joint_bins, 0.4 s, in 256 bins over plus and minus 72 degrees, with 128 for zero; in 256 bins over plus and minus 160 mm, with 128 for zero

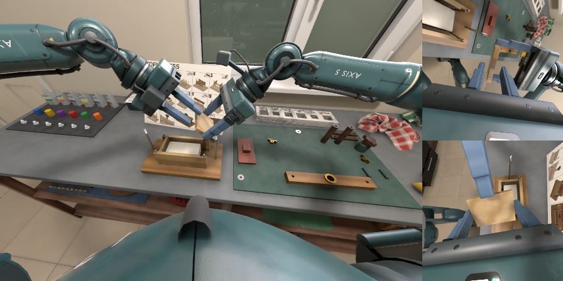R joints 98 46 -88 115 -64 53 -26, 403 -19 242, 1 71 -70, 100 -1 1, 82. L joints 118 43 -106 112 -45 48 53, 404 20 270, -2 -70 -71, -1 -71 70, 32. Torso joints 352. Base. Camera 110 -7 481, 69 -6 -72, -8 -100 0

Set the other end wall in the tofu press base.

128 128 128 128 128 128 128 166 126 125 127 128 126 124 130 74 128 128 128 128
